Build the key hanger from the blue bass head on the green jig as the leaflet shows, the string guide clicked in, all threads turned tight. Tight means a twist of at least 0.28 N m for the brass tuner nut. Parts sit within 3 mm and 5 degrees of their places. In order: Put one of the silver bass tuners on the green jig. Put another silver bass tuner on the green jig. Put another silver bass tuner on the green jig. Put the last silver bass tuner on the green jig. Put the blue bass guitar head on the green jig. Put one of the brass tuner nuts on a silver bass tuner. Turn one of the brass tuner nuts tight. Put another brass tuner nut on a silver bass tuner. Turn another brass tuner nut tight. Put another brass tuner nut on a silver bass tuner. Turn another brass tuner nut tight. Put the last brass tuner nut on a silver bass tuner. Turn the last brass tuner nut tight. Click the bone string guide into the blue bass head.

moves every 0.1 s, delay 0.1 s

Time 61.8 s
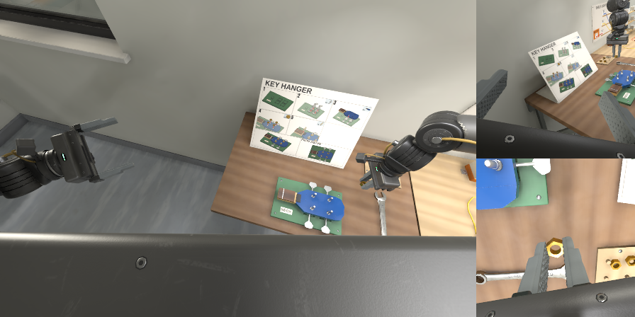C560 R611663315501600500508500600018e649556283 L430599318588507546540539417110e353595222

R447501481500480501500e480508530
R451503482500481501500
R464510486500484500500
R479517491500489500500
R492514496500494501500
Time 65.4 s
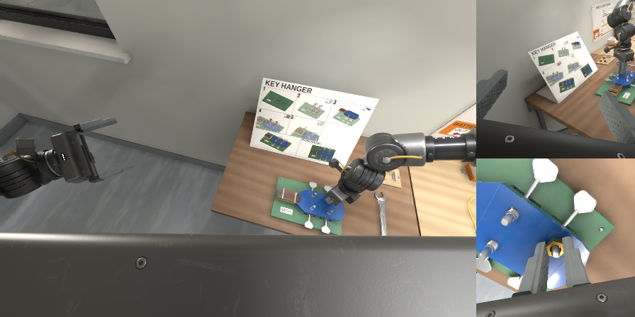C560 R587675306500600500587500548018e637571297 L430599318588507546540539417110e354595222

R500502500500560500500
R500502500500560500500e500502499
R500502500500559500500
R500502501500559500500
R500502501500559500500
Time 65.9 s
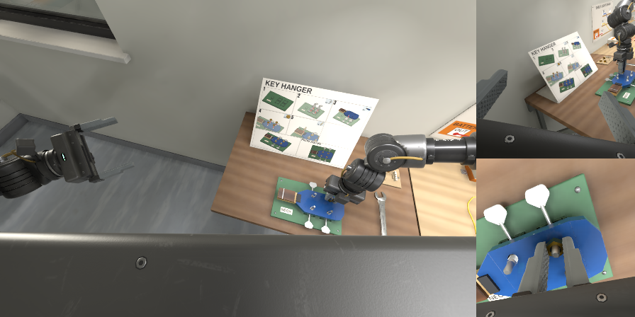C560 R587675306500600500586500449018e638573296 L430599318588507546540539417110e354595222

R500502500500559500500
R500502500500559500500e499504499
R500502500500560500500
R500502500500560500500
R500502500500559500500
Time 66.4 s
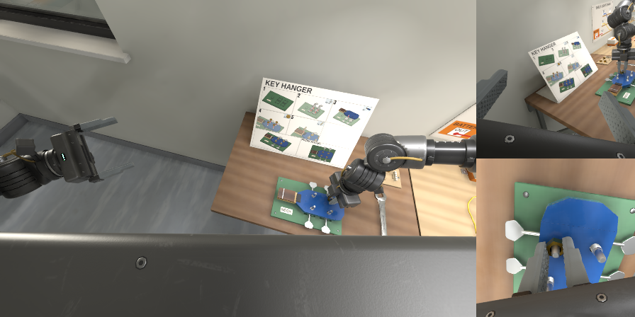C560 R587675306500600500499500400018e639575294 L430599318588507546540539417110e354595222

R500502500500558500500e500503499
R500502500500559500500
R500502500500560500500
R500502500500560500500
R500502500500556501510e501502497
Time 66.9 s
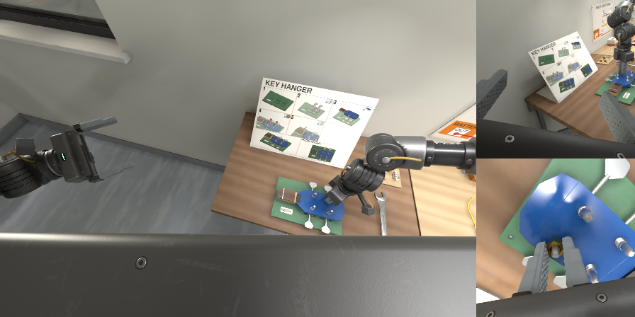C560 R587675306501600500413501450018e639577293 L430599318588507546540539417110e354595222

R500501500500536501509
R500501500500515500500
hold
hold
R500500500
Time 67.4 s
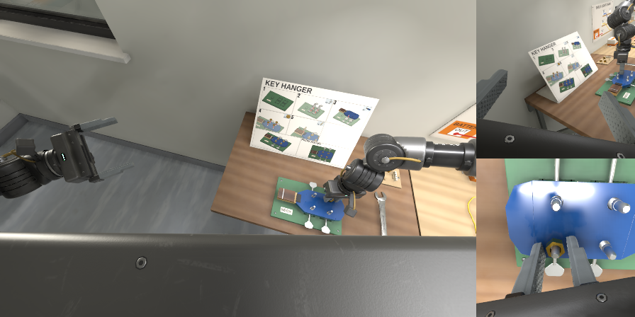C560 R587676306500600500400500502027e639577292 L430599318588507546540539417110e354595222

hold
hold
hold
R500500500500477500500
R500500500500455500500
R500500500500444500500
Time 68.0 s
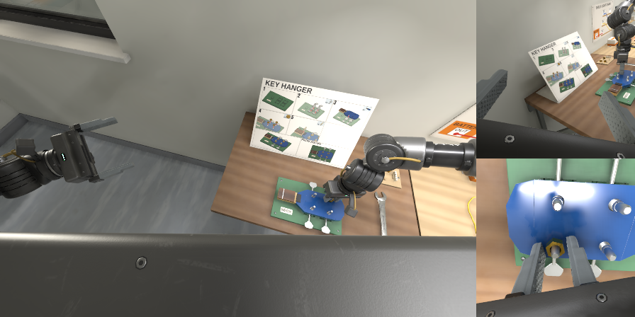C560 R587676306500600500400500491027e639577292 L430599318588507546540539417110e354595222

R500500500500444500500e499496503
R500500500500444500500
R500499500500444500500
R500500499499444500500
R500500500500444500500e499495504
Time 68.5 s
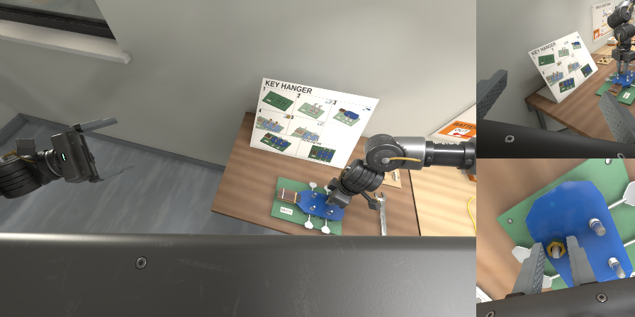C560 R587676306500600500454500411027e639576293 L430599318588507546540539417110e354595222

R500500500500444500500
R500499500500444500500
R500500500500443500500
R500500500500443500500e499496503
R500500500500444500500
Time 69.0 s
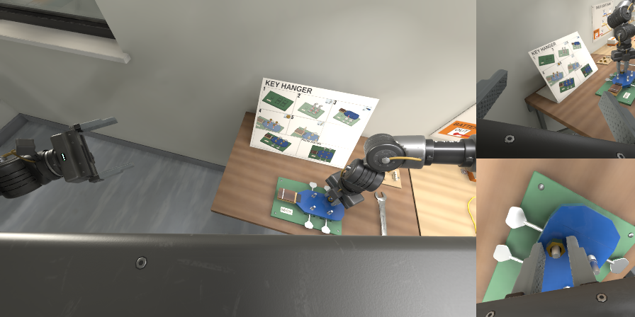C560 R587676306500600500551500414027e638575294 L430599318588507546540539417110e354595222

R500499500500444500500
R500500500500444500500
R500500500500444500500e499495504
R500500500500444500500
R500499500500443500500
